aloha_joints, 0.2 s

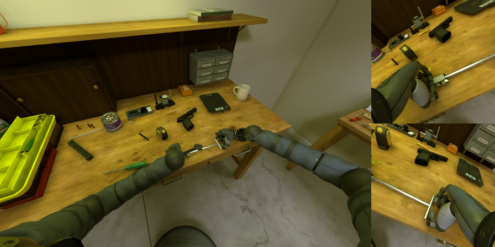R joints 54 46 -77 88 67 -36 22, 574 -163 -3, -10 24 -97, 92 40 0, 11, tips 16 28 107, 18 65 107, 7 44 74, -10 40 66, -21 39 59. L joints 23 19 -55 109 -6 -89 85, 482 46 -5, 10 -21 -97, -91 -42 0, 2, tips 16 -34 105, 18 -57 108, 7 -45 63, -10 -43 56, -22 -42 51. Torso joints 802. Head 3 46. Camera 130 4 615, 69 4 -72, 5 -100 0
[0.402, 0.327, -0.963, 1.906, -0.096, -1.555, 1.491, 0.02, 0.016, -0.034, 0.105, 0.018, -0.057, 0.108, 0.007, -0.045, 0.063, -0.010, -0.043, 0.056, -0.022, -0.042, 0.051, 0.943, 0.807, -1.338, 1.534, 1.167, -0.634, 0.391, 0.12, 0.016, 0.028, 0.107, 0.018, 0.065, 0.107, 0.007, 0.044, 0.074, -0.010, 0.040, 0.066, -0.021, 0.039, 0.059, 0.802, 0.054, 0.804]

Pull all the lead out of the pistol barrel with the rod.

[0.408, 0.309, -0.972, 1.891, -0.092, -1.547, 1.488, 0.00, 0.020, -0.049, 0.098, 0.022, -0.041, 0.098, 0.007, -0.045, 0.063, -0.010, -0.043, 0.056, -0.021, -0.041, 0.051, 0.927, 0.761, -1.347, 1.584, 1.068, -0.670, 0.496, 0.11, 0.024, 0.029, 0.107, 0.018, 0.066, 0.110, 0.007, 0.044, 0.074, -0.010, 0.040, 0.066, -0.021, 0.039, 0.060, 0.802, 0.055, 0.804]
